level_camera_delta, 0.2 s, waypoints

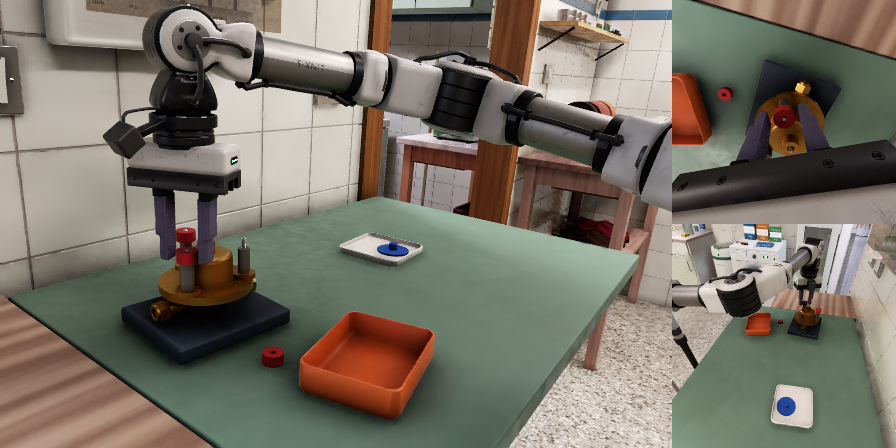R -157 208 563, 0 100 -1, -98 0 20, 35. Base. Camera 1183, 2 29 96, 100 -5 0

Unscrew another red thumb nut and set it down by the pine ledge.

R500500500500560499500 B500500500
